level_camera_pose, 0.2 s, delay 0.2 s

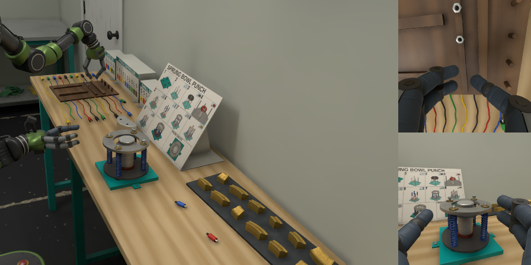R -351 624 1192, 95 -17 24, 23 -9 -97, 86, tips 0 -52 146, 12 51 146, -12 51 147. L -467 696 1966, -10 99 -5, 92 12 37, 15, tips 0 16 145, 12 -16 146, -12 -16 146. Base. Camera 783, 4 44 90, 100 -9 0
R412656548595483524523491403086t500500500i500500500m500500500 L383674742490599495592512537015t500500500i500500500m500500500 B500500500

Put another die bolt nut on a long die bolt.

Rm500500499 L375683750490599494587511548016t500499500i500499500
